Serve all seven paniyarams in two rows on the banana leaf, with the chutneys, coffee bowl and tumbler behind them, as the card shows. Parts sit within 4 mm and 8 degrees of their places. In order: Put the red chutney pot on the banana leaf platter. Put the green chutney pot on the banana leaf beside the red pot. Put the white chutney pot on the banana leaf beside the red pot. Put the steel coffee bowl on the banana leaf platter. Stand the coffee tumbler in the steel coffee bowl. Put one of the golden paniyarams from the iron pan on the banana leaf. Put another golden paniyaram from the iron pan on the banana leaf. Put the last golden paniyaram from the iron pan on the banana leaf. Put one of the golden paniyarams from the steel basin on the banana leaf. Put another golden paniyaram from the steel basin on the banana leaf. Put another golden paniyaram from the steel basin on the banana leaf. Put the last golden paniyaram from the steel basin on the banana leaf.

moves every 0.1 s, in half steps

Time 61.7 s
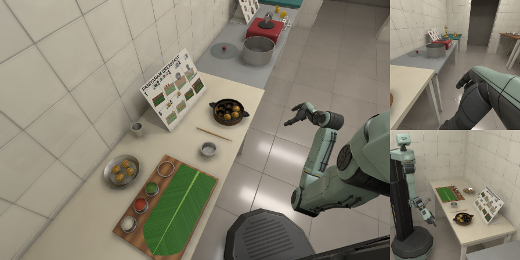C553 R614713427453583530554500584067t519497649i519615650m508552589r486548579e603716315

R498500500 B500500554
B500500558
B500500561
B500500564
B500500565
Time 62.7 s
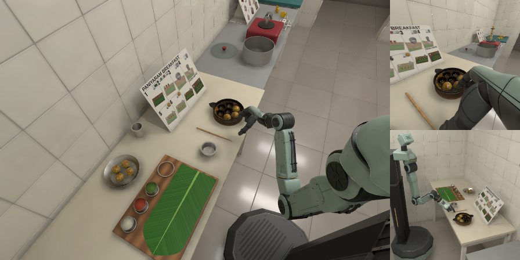C553 R546713415445583504508500600067t519497649i519615650m508552589r486548579e589716311

B500500561
B500500557
B500500553
B500500548
B500500543
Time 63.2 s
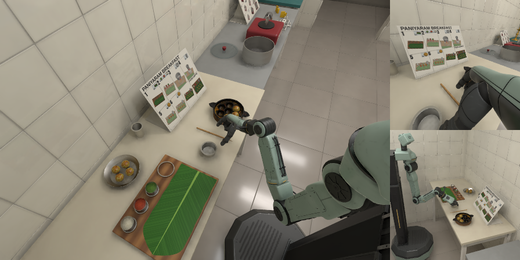C553 R520713400445583493487500599067t519497649i519615650m508552589r486548579e583716307

B500500536
B500500530
B500500524
R502500502 B500500517
B500500510
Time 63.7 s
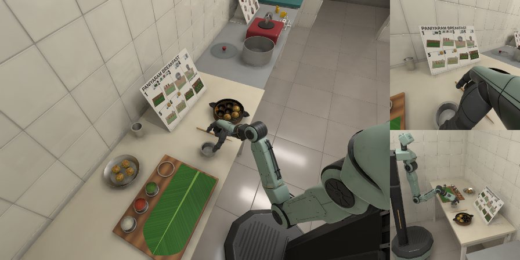C553 R510713392446583488478500597067t519497649i519615650m508552589r486548579e581716305

hold
hold
R498508498 B500500500
R496516496
R494526494500498500500
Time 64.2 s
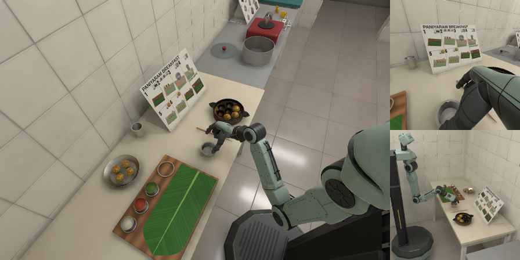C553 R509716391446583487477500597067t519497649i519615650m508552589r486548579e581716304

R494530494
R496528496
R500522498
R500512500
hold
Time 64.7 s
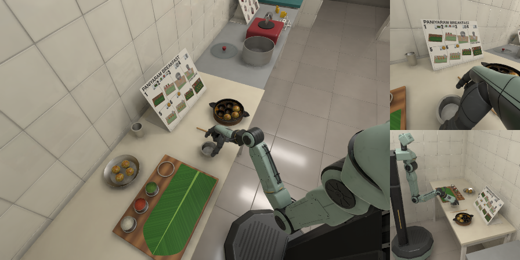C553 R508721390446583487476500597067t519497649i519615650m508552589r486548579e583716301

hold
hold
R500506498
R498514494500498500500
R496522492
R494528494
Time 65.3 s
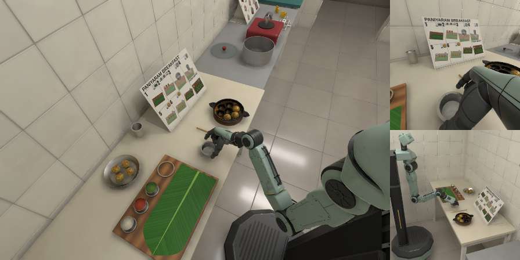C553 R508725389446583486476500597067t519497649i519615650m508552589r486548579e583717299

R492526496
R492520498
R492516498
R494510498
hold
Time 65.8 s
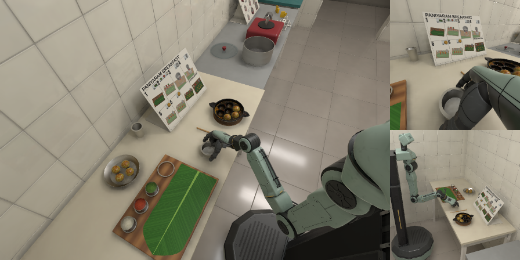C553 R506730389446583487476500597067t519497649i519615650m508552589r486548579e584717297

R500502500
Rt500502500i500499500
Rt500506500i500496500
Rt500509500i500493500
Rt500510500i500491500
Rt500510500i500490500
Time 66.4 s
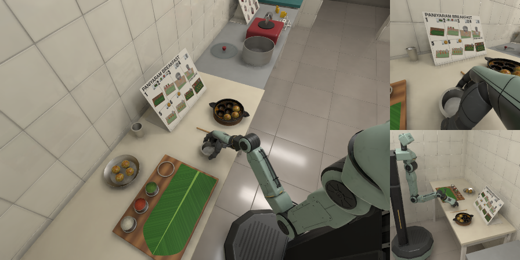C553 R506730389446583487476500597052t519507649i519606650m508552589r486548579e584717297

Rt500511500i500489500
Rt500510500i500489500
Rt501502500i501498500
Rt501507500i502494500m500500497r500501497
Rt501512500i502489500m500500496r500500496
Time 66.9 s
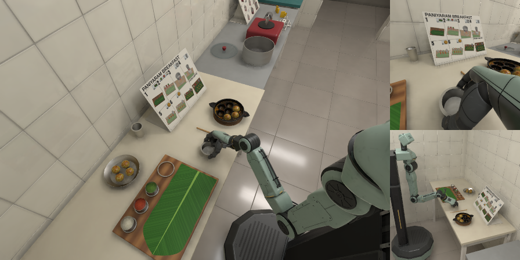C553 R506730389446583487476500597046t520511649i520601650m508552587r486549577e584717297

Rt500512500m500500496
Rt500514499i500486499m500500496r500500497
Rm500500496r500500497
Rm500500496r500501497
Rm500500496r500501497
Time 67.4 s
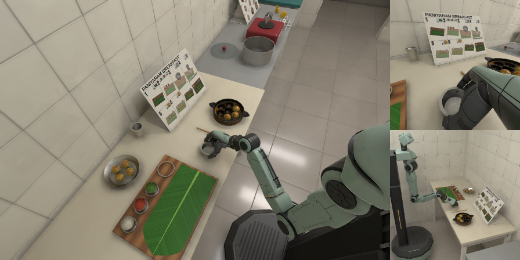C553 R506730389446583487476500597044t519512649i519600650m508552581r486549572e584717297

R500498500
R500490500m500500497r500501497
R500480498
R490470496m500501498r500501497
R476462489
